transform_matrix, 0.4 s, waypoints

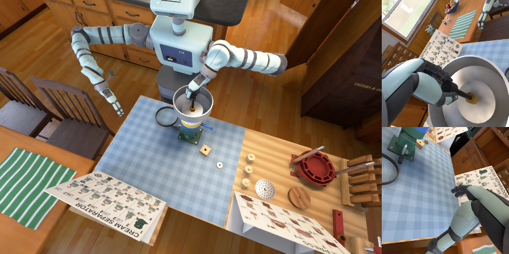R 498 -202 201, 0 0 -100, 58 81 0, 81, tips 13 -30 90, 18 108 91, 3 109 93. L 429 199 384, 1 -3 -100, -86 51 -2, 19, tips 13 -23 104, 20 -54 105, 6 -54 105. Base. Camera 877 321 970, -45 -12 -88, -32 95 3
right matrix: -0.811 0.585 0.002 0.498 0.585 0.811 0.001 -0.202 -0.001 0.002 -1.000 0.201; gripper: 0.081; thumb: 0.013 -0.030 0.090; index: 0.018 0.108 0.091; middle: 0.003 0.109 0.093
left matrix: -0.507 -0.862 0.006 0.429 -0.862 0.506 -0.027 0.199 0.020 -0.019 -1.000 0.384; gripper: 0.019; thumb: 0.013 -0.023 0.104; index: 0.020 -0.054 0.105; middle: 0.006 -0.054 0.105
base: 0.000 0.000 0.000

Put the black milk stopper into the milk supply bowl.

right matrix: -0.811 0.585 0.002 0.499 0.585 0.811 0.002 -0.202 0.000 0.003 -1.000 0.201; gripper: 0.080; index: 0.018 0.108 0.092
left matrix: -0.506 -0.862 0.007 0.429 -0.862 0.506 -0.026 0.199 0.019 -0.019 -1.000 0.375; gripper: 0.005; thumb: 0.014 -0.038 0.099; index: 0.019 -0.046 0.103; middle: 0.005 -0.047 0.102
